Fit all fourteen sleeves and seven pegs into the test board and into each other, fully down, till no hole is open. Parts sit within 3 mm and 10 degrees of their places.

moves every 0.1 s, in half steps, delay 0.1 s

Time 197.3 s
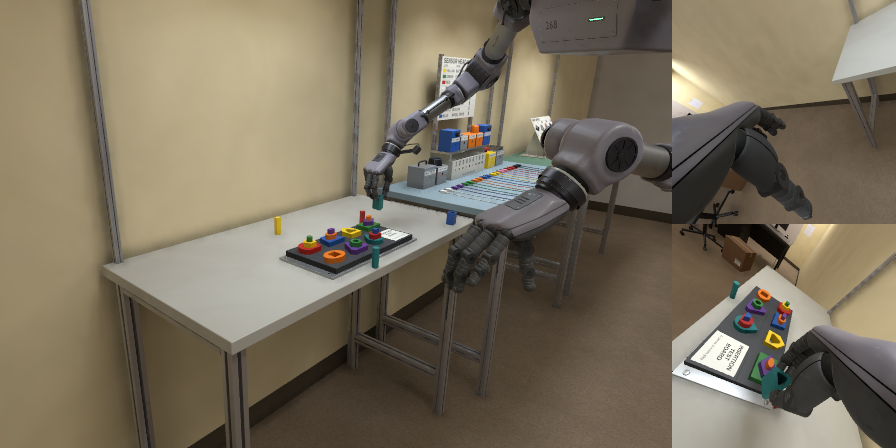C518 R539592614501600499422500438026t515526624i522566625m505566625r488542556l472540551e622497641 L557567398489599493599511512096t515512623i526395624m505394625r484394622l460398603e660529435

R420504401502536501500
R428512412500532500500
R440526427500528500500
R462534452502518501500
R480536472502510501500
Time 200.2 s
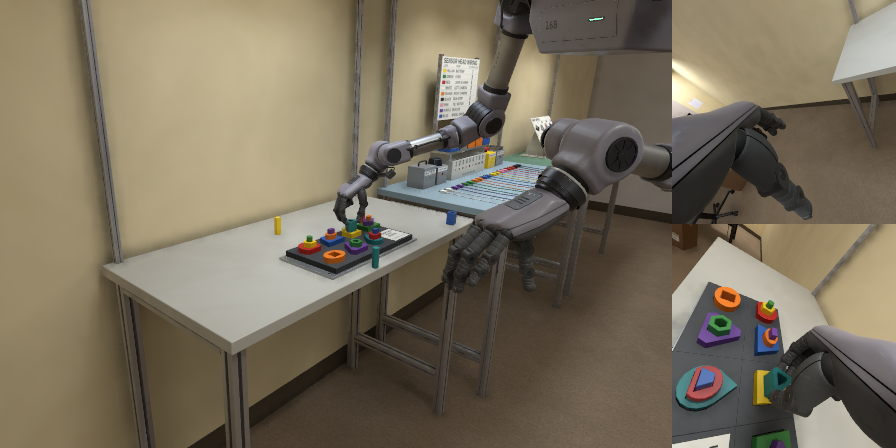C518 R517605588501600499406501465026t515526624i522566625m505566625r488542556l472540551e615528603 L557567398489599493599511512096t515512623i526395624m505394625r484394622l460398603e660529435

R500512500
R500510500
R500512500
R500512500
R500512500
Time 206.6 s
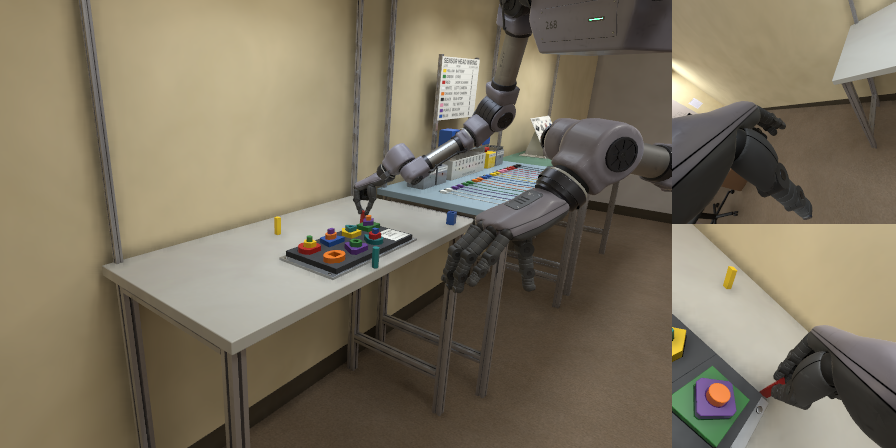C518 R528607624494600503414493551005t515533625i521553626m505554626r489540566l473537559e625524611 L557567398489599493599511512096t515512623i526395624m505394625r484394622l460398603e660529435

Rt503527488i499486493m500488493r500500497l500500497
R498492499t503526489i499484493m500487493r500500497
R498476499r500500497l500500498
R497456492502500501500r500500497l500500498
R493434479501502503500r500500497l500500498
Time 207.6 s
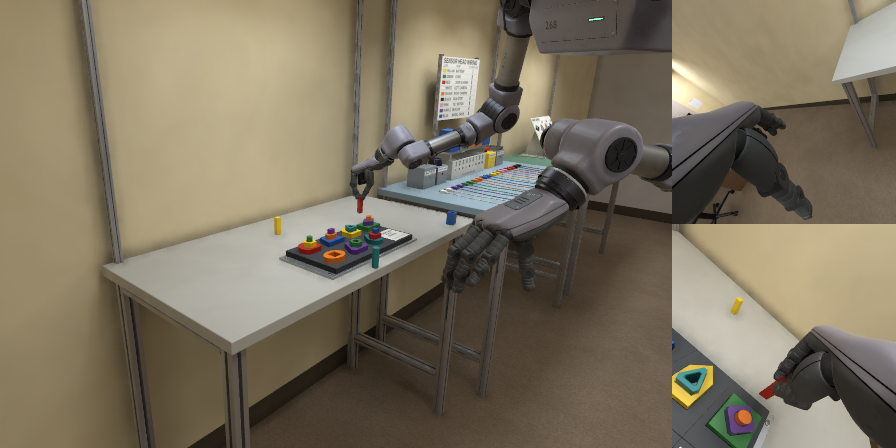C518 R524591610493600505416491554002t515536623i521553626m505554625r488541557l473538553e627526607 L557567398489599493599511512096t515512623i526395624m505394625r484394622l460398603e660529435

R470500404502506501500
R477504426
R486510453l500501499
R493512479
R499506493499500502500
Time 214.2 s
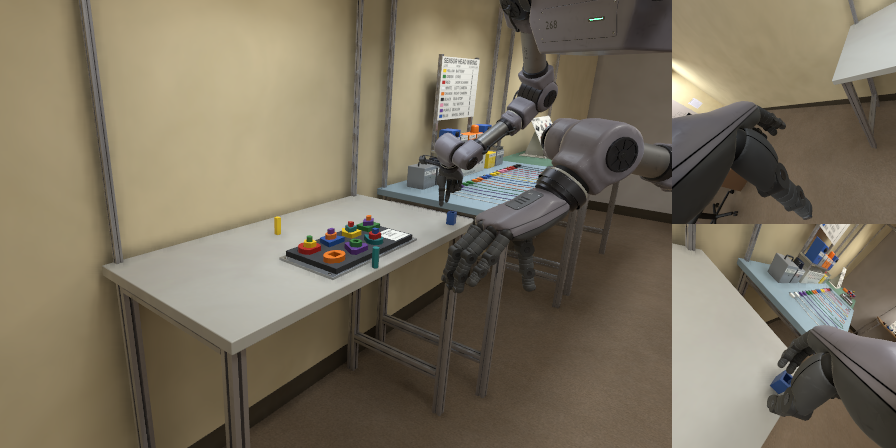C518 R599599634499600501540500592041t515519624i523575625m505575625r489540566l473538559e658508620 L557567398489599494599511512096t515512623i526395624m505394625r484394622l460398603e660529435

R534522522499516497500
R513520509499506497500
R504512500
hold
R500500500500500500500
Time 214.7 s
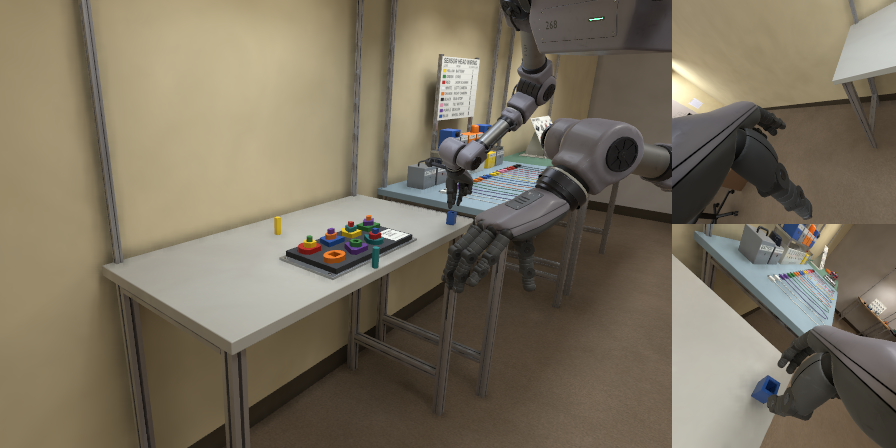C518 R608603639500600500553500585041t515519624i523575625m505575625r489540566l473538559e658505623 L557566398489599493599511512096t515512623i526395624m505394625r484394622l460398603e660529435

hold
R500502500
R500506500
R500514500
R498522499
R498524499
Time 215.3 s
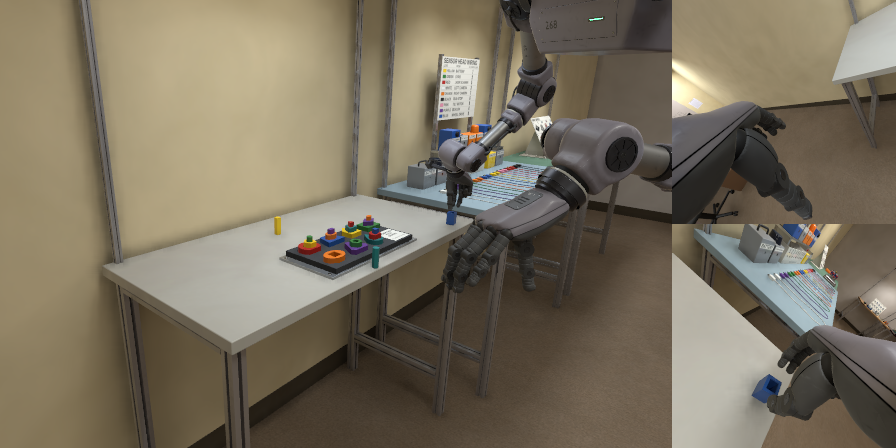C518 R608605639500600500553500585041t515519624i523575625m505575625r489540566l473538559e658506622 L557567398489599493599511512096t515512623i526395624m505394625r484394622l460398603e660529435

R500524500
R500522500502500501500
R500516500
R501508498
hold
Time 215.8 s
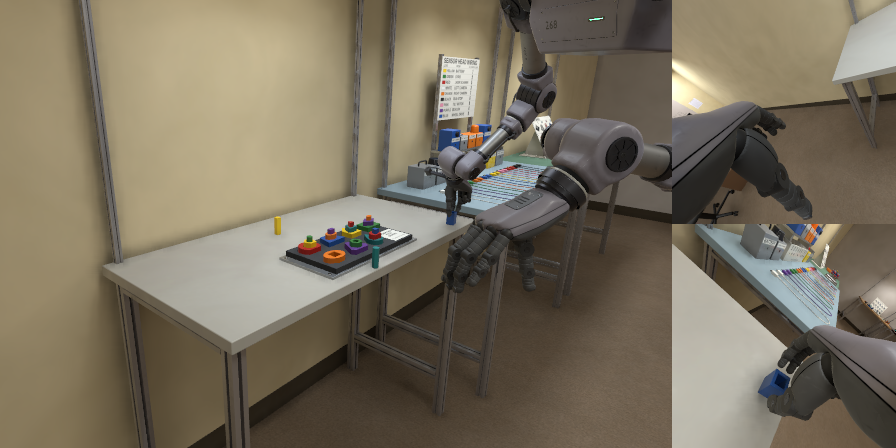C518 R608611639500600500553500585041t515519624i523575625m505575625r489540566l473538559e657510618 L557566398489599493599511512096t515512623i526395624m505394625r484394622l460398603e660529435

R500502500
hold
hold
Rt500503500i500497500m500497500
Rt500505500i500495500m500496500
Rt500505500m500496500
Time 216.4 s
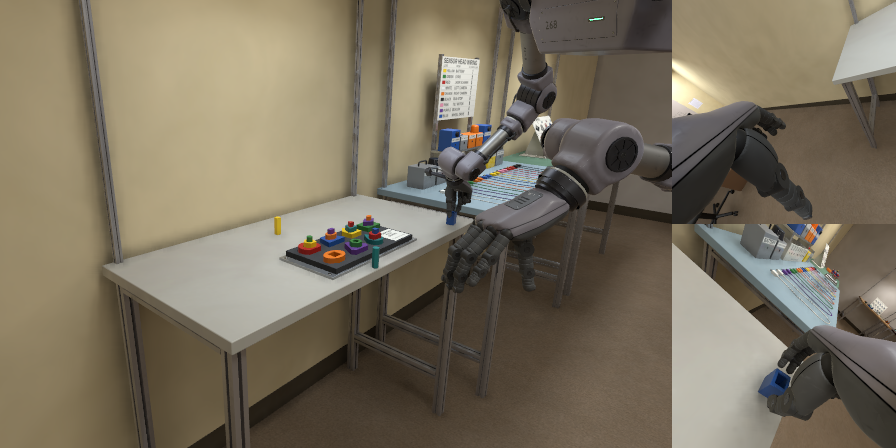C518 R608611639500600500553500585040t515519624i523574625m505574625r489540566l473538559e657511617 L557567398489599493599511512096t515512623i526395624m505394625r484394622l460398603e660529435

Rt500504500i500495500m500496500
Rt500504500i500495500m500496500
Rt500504500i500495500m500496500
Rt500504500i500495500m500496500
Rt500499500i500499500m500496500
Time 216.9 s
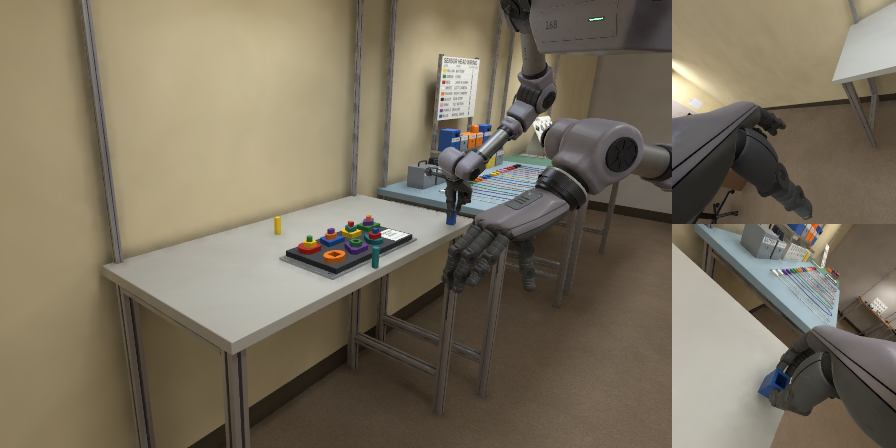C518 R608611639500600500553500585026t515526624i522567625m505567625r489540566l473538559e657511617 L557567398489599493599511512096t515512623i526395624m505394625r484394622l460398603e660529435

Rt500505499i500498500m500499500
Rt501516496i499493498m500495498r500500498l500500499
Rt502527491i499488496m500491496r500500497l500500497
Rt503528490i499486495m500488495r500500497
R500490500t504528490i499485495m500486494r500500497l500500498
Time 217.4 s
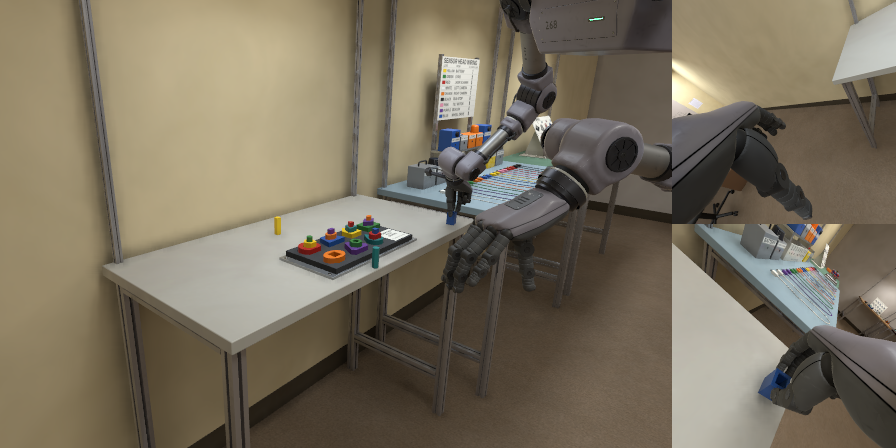C518 R608611639500600500553500585021t514529624i522565625m505566625r489540563l473538557e657511617 L557567398489599493599511512096t515512623i526395624m505394625r484394622l460398603e660529435

R498476499r500500497l500500498
R494454495500494500500i499485495r500500497l500500498
R485436486500486500500r500501497l500500498
R467430468500472500500
R445436445500454500500r500501497l500501498
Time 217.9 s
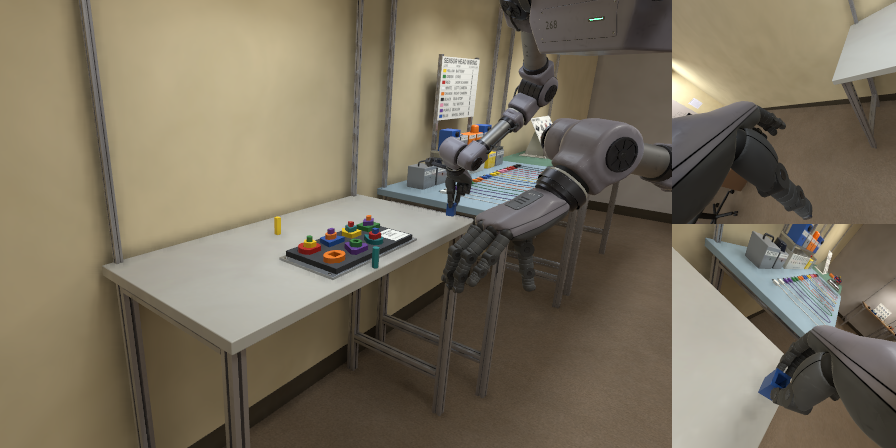C518 R606601637500600500548500588021t515529624i522565625m505565625r488541559l473538554e659506622 L557567398489599494599511512096t515512623i526395624m505394625r484394622l460398603e660529435

R429452428500442500500
R422472423500436500500
R421486422500434500500r500501499l500501499
R421496422499434502500
R421500422499436502500
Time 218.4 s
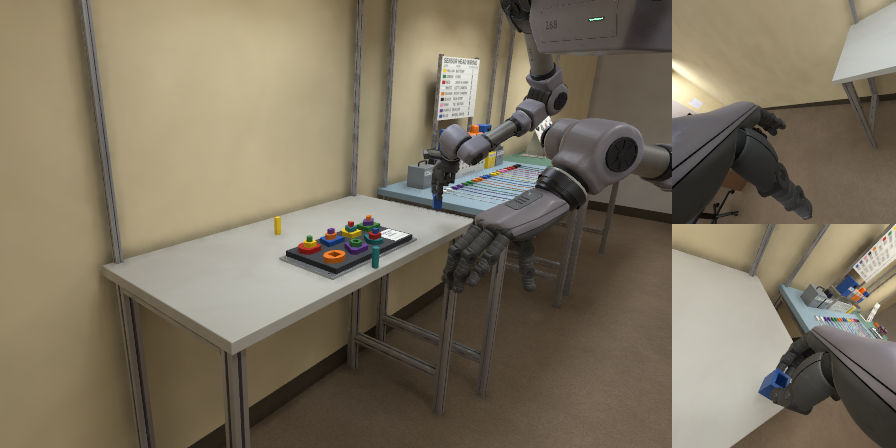C518 R587592619500600500497500600021t515529624i522565625m505565625r488542556l472539552e663512611 L557567398489599493599511512096t515512623i526395624m505394625r484394622l460398603e660529435

R422500423501436503500
R419500421501434503500
R422500423500434500500
R422500423500434500500
R422500423499434502500
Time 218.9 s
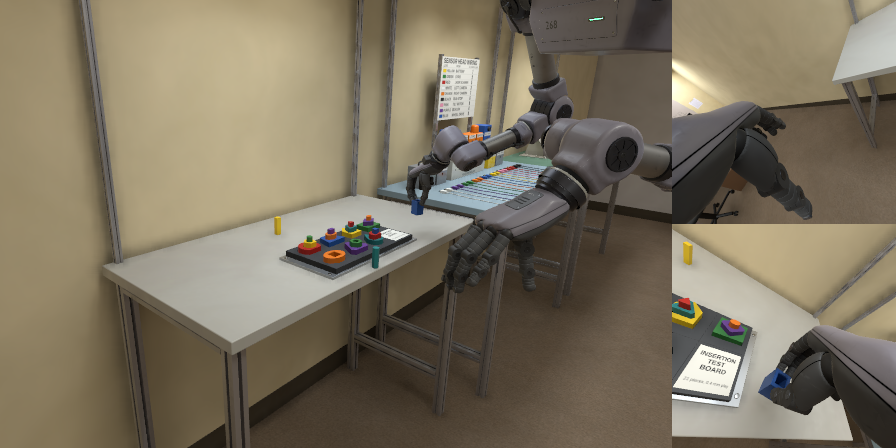C518 R568592600501600500444500583021t515529624i522565625m505565625r488543556l472540552e660521595 L557567398489599493599511512096t515512623i526395624m505394625r484394622l460398603e660529435

R421502422499434502500
R421502422499434502500
R421500422499434502500
R422500423497434501500
R421500422497434501500
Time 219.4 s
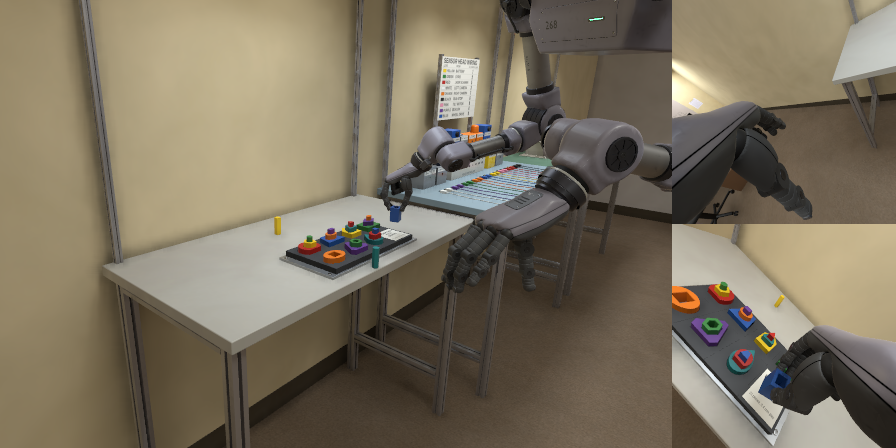C518 R548592580500600501408500539021t515529624i522565625m505565625r488543556l472540552e651528585 L557567398489599493599511512096t515512623i526395624m505394625r484394622l460398603e660529435

R420500424499436502500
R420498424499436502500
R421500422500434500500
R419498421498432499500
R419500421498434499500
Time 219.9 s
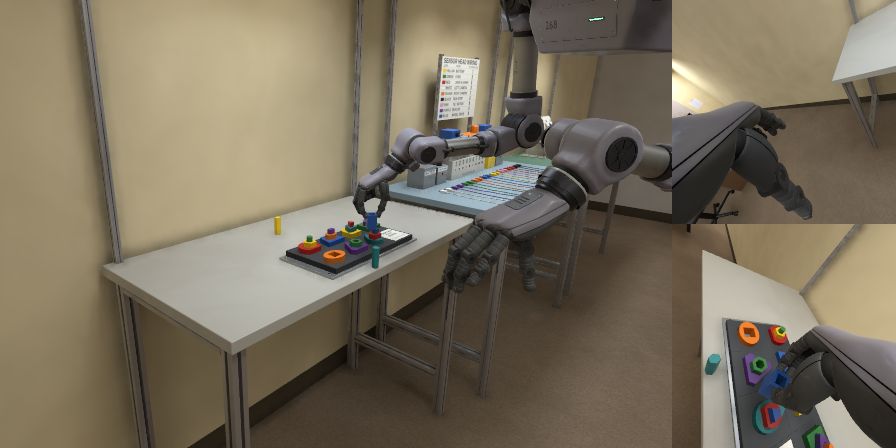C518 R528592561500600501401500483021t515529624i522565625m505565625r488543556l472540552e634533579 L557567398489599493599511512096t515512623i526395624m505394625r484394622l460398603e660529435

R420500424497434501500
R421500422500434500500
R427508427500440500500
R436520436498448499500
R458530459498464499500
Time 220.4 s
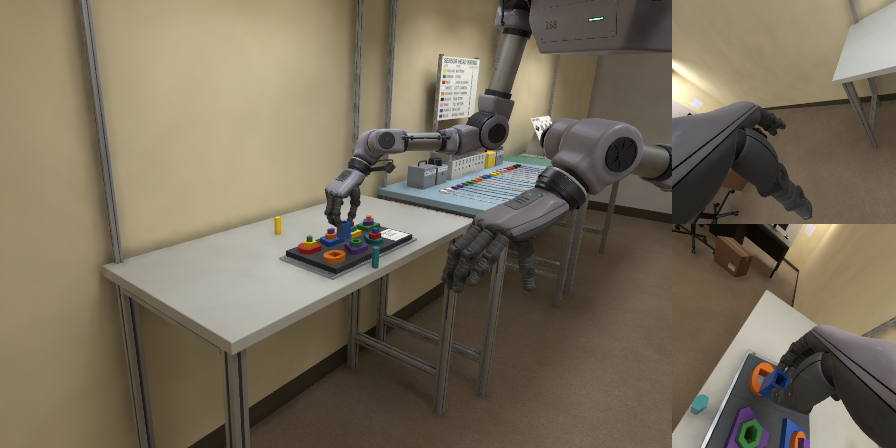C518 R509593542500600501425500434021t515529624i522565625m505565625r488543556l472540552e607533571 L557566398489599493599511512096t515512623i526395624m505394625r484394622l460398603e660529435

R476532477497480501500
R493526492
R499514497500498500500
hold
hold
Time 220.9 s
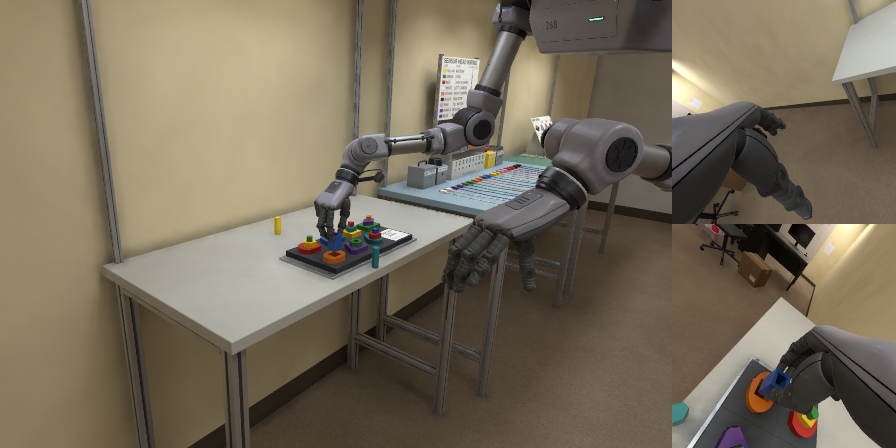C518 R504599538500600500435500424021t515529624i522565625m505565625r488543556l472540552e596531568 L557567398489599493599511512096t515512623i526395624m505394625r484394622l460398603e660529435

hold
R502502501
R500506500497504501500
R500510500
R502512501
R500510500
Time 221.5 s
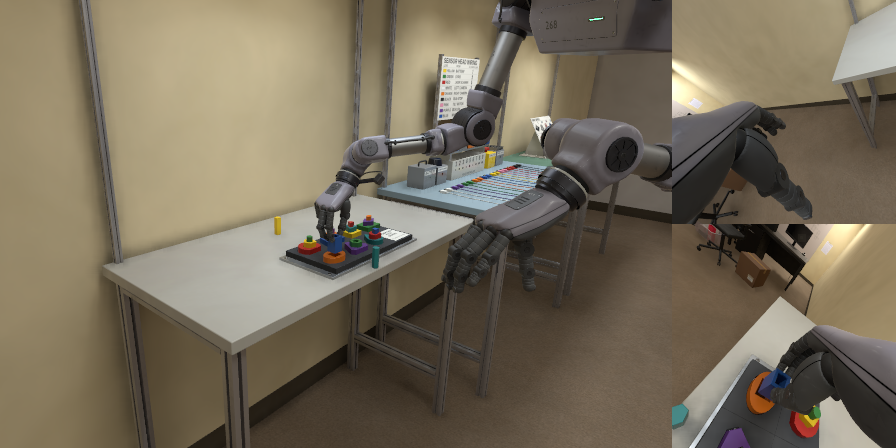C518 R504600538500600499433499425021t515529624i522565625m505565625r488543556l472540552e596531568 L557567398489599493599511512096t515512623i526395624m505394625r484394622l460398603e660529435

R500512500
R500512500
R500512500
R500510500
R500512500
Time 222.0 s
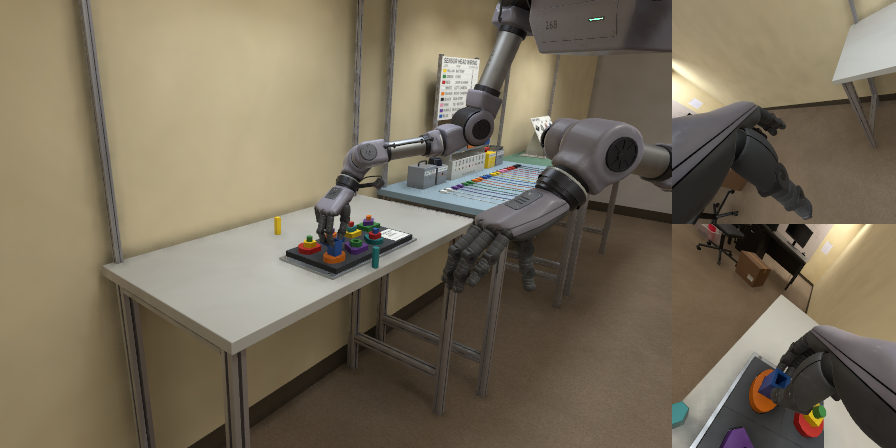C518 R504603538500600499433499425021t515529624i522565625m505565625r488543556l472540552e595531568 L557567398489599493599511512096t515512623i526395624m505394625r484394622l460398603e660529435

R500512500
R500512500
R500510500
R500510500
R502512501t505528490l500501499
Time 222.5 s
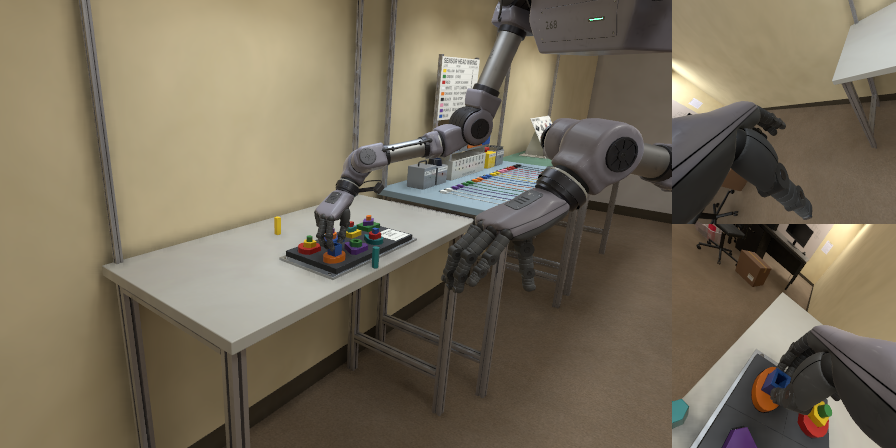C518 R504606538500600499433499425021t515529624i522565625m505565625r488543556l472540552e594530567 L557567398489599493599511512096t515512623i526395624m505394625r484394622l460398603e660529435

R502512501
R500512500
R500512500
R502510501
hold
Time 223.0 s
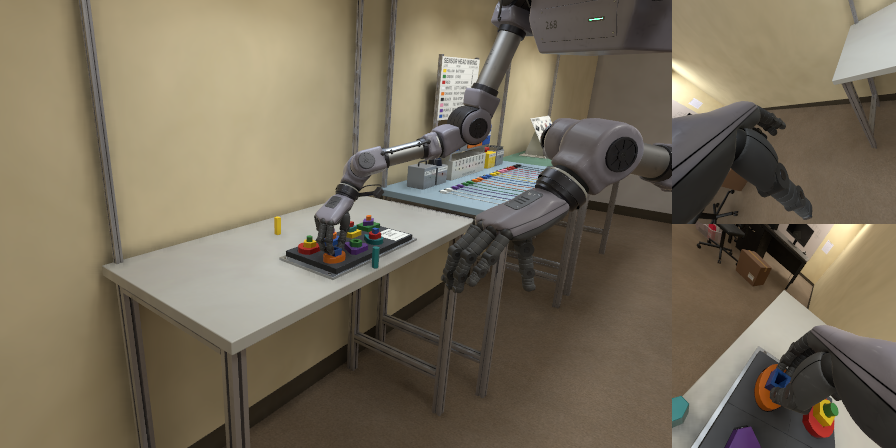C518 R504609538500600499433499425021t516529624i522565625m505565625r488543556l472541551e593530567 L557567398489599493599511512096t515512623i526395624m505394625r484394622l460398603e660529435

hold
hold
R502500501t502514496i499492498m500493498
R502498501t500499500i500499500m500499500
Ri500501500m500501500
hold
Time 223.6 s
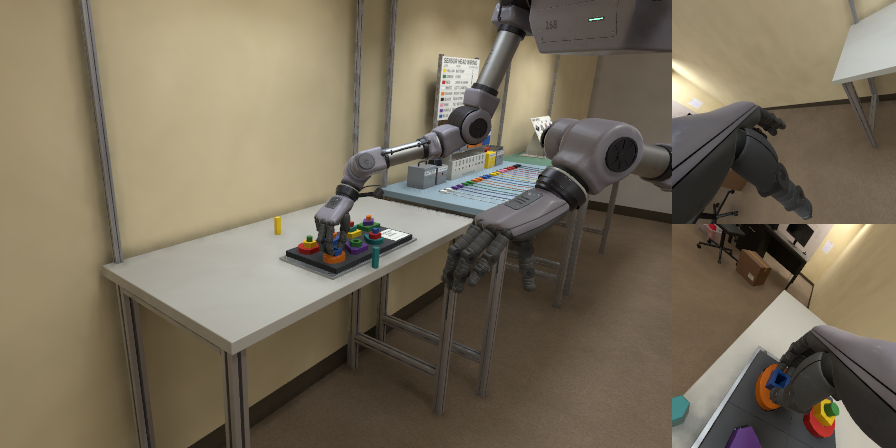C518 R505609538499600499433499425023t515528624i522566626m505566625r488543556l472541551e593530567 L557567398489599493599511512096t515512623i526395624m505394625r484394622l460398603e660529435

R500500500t501500500i500501500m500501500
Rt500499500
Rt500495500i500504500m500504500
R500498500t500493500i501507500m500508500r500498505l500498504
R502486501t500495500i500505500m500506500r500499505l500499504
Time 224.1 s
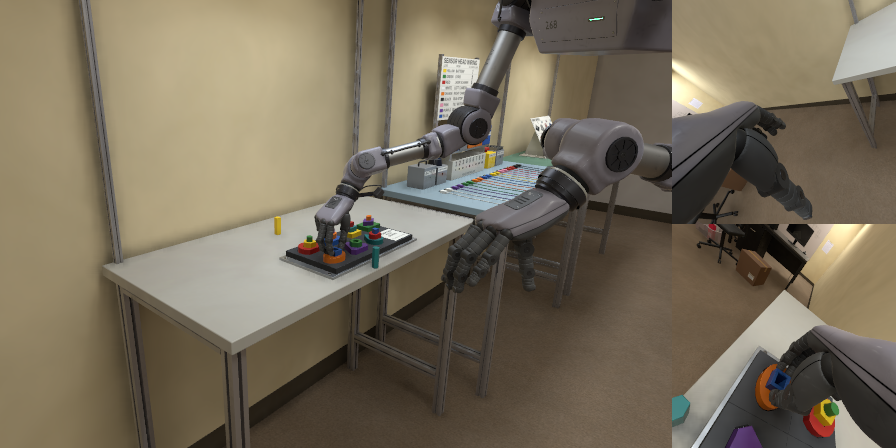C518 R505609538500600499433499425028t516525625i522568626m505568625r488543556l472541551e593530567 L557567398489599493599511512096t515512623i526395624m505394625r484394622l460398603e660529435

R507472499500496500500m500502500r500499505l500499504
R527456500498484499500m500499500r500499505l500499504
R548450502497472501500r500499505l500499504
R576462505495458502500l500499503
R597480504495446502500l500499502
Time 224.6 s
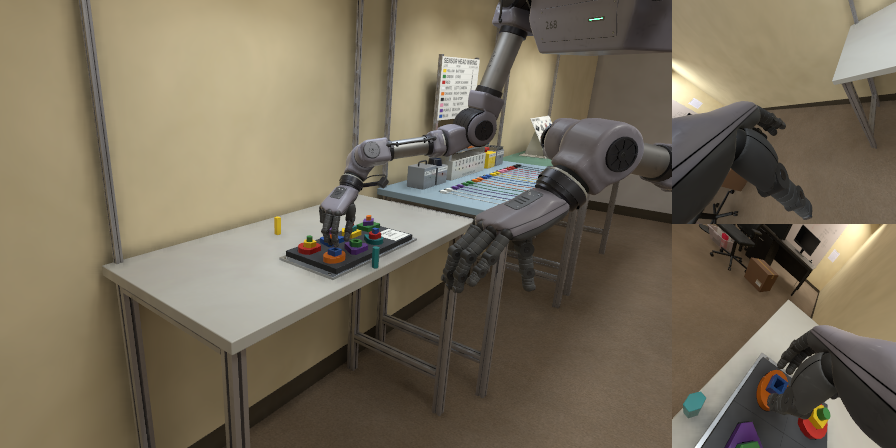C518 R509601538499600498441498419038t515520625i523573626m505573625r489540564l473538557e599532570 L557566398489599494599511512096t515512623i526395624m505394625r484394622l460398603e660529435

R595494503495446502500
R578498501495454502500
R553506502496468500500
R533512501496480498500
R515512501
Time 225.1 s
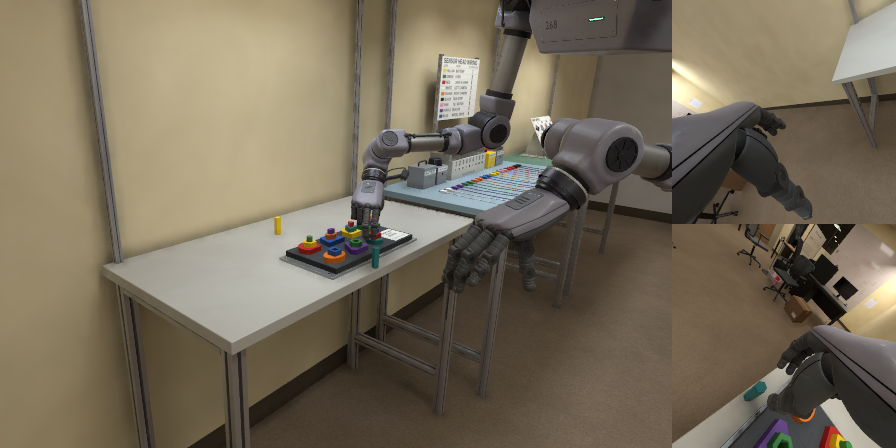C518 R530598538498600494477494403038t515520625i523573626m505573625r489540566l473537559e610534578 L557567398489599494599511512096t515512623i526395624m505394625r484394622l460398603e660529435

hold
R500500500500500500500
hold
hold
R500504500
R500510500
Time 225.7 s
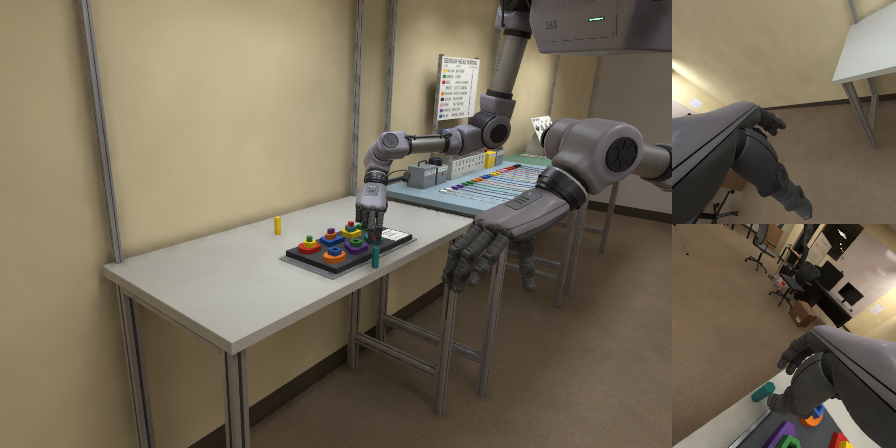C518 R532600538499600493481493402038t515520625i523573626m505573625r489540566l473537559e611534579 L557567398489599493599511512096t515512623i526395624m505394625r484394622l460398603e660529435

R500518500
R500524500500498500500
R500526500
R500524500
R500518500
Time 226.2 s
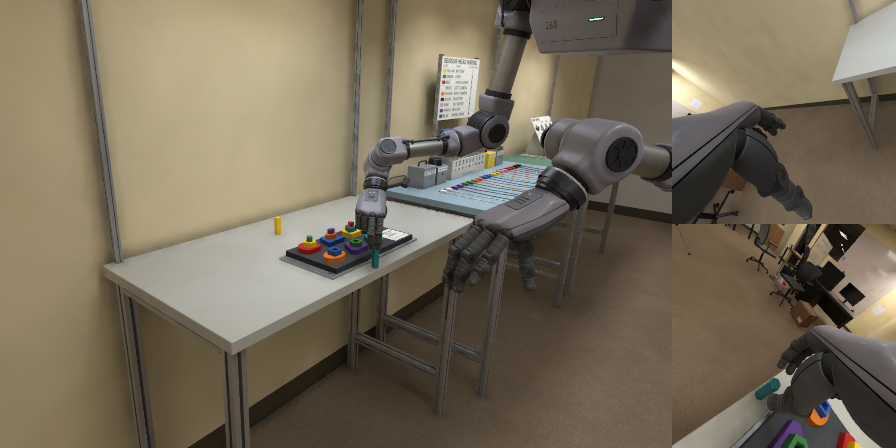C518 R532604538499600493481493402038t515520625i523573626m505573625r489540566l473537559e609533578 L557567398489599493599511512096t515512623i526395624m505394625r484394622l460398603e660529435

R500512500
hold
hold
hold
Rt500504500i500495500m500496500
Rt500506500i499494500m500495500
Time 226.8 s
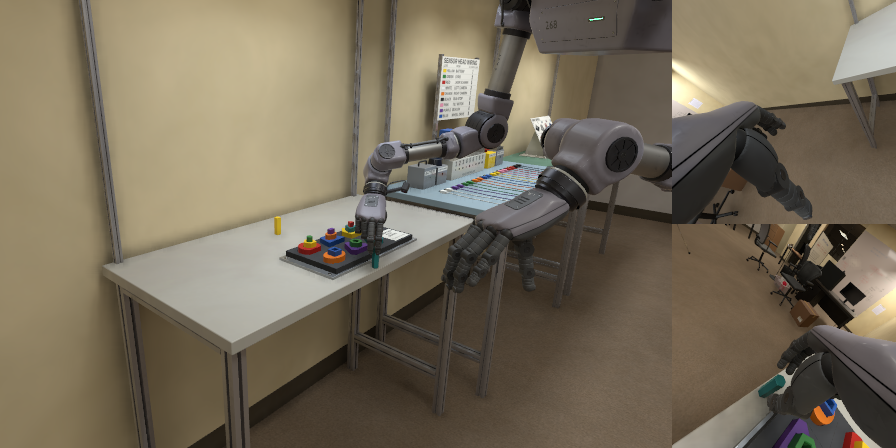C518 R532607538499600493481493402038t515520625i523573626m505573625r489540566l473537559e608533577 L557567398489599493599511512096t515512623i526395624m505394625r484394622l460398603e660529435

Ri499494500m500495500
Rt499505500i499493500m500495500
Rt499505500i499493500m500495500
Rt500505500i499493500m500495500
Rt500505500i499493500m500495500
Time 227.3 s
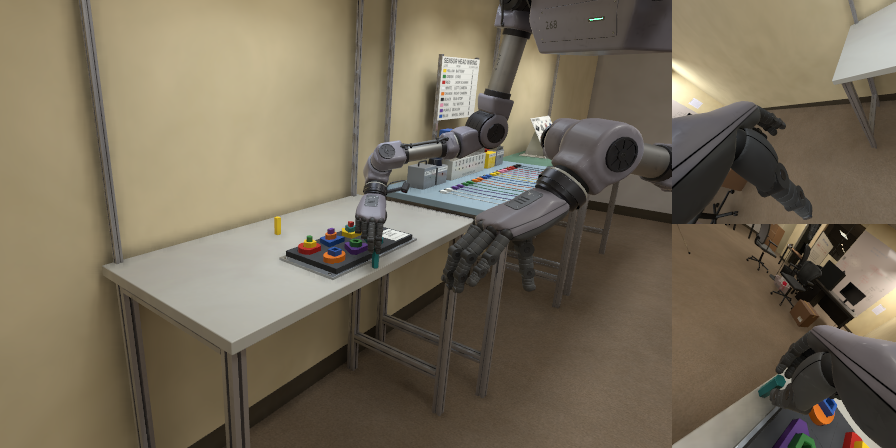C518 R532607538499600493481493402021t515528625i522563626m505565625r489540566l473537559e608533577 L557567398489599493599511512096t515512623i526395624m505394625r484394622l460398603e660529435

Rt500505500i499493500m500495500
Rt500501500i500497499m500495500
Rm500494500
R500502500m500494500
Rm500494499
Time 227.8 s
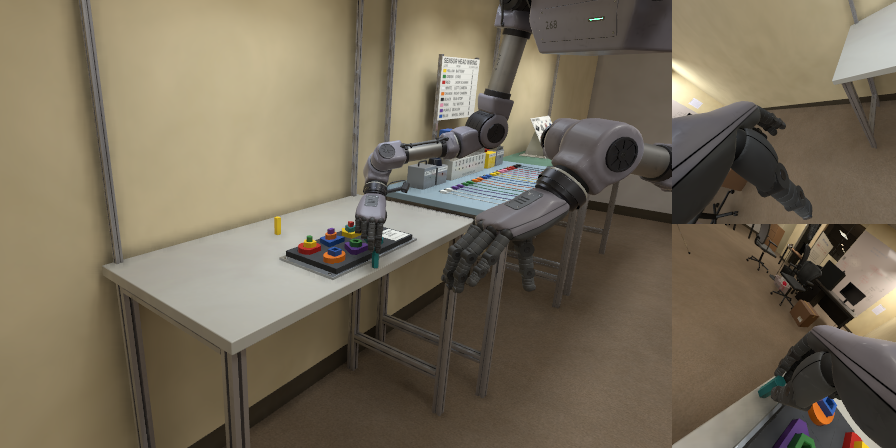C518 R532607538499600493481493402012t514530625i521558626m505557626r489540566l473537559e608533577 L557567398489599493599511512096t515512623i526395624m505394625r484394622l460398603e660529435

Rt501508498i500496499m500498499
Rt502519494i499491497m500495496r500500498l500500498
R500500500t502524492i499489496m500493495r500500497
Rt502521493i499488496m500492496r500500497l500500497
R500492500i499487495r500500497
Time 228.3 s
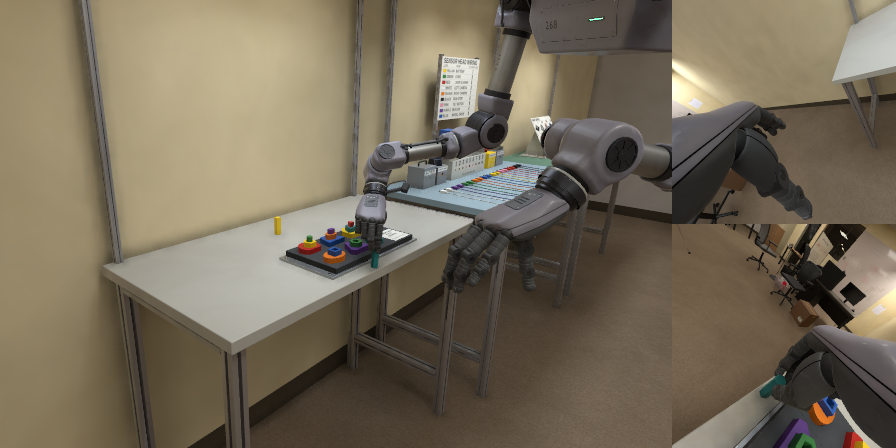C518 R532607538499600493481493402007t514533624i521558626m505554624r489540564l473537558e608533577 L557567398489599493599511512096t515512623i526395624m505394625r484394622l460398603e660529435

R499478502r500500497l500500498
R497458505500502500500r500500497l500500498
R493438510500504500500
R481432524498512499500r500501497l500501498
R462438548496522498500t503523491i499486494m500491495l500501498
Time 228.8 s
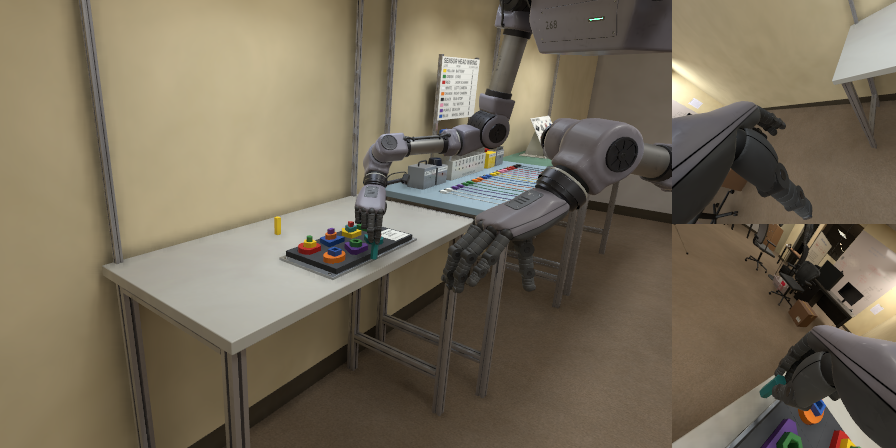C518 R531599539499600493480493402007t514533624i521557626m505553625r489540559l473537555e610533579 L557567398489599494599511512096t515512623i526395624m505394625r484394622l460398603e660529435

R451456565494528499500t504525490i499485494m500490495r500501498l500501498
R450478569494528499500t503523491i499486494m500491495r500501498l500501498
R461498554496522498500t503521493i499486495m500492496
R475510532498516499500t503519493i499487495r500501499l500501499
R487512516l500501499
